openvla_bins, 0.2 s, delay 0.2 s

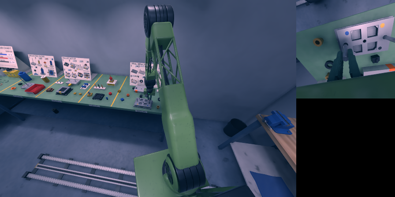R 15 13 1056, 0 70 72, -99 -11 10, 15. Base. Camera 858, 0 -69 -72

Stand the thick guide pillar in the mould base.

128 130 130 128 128 128 0 128 128 128
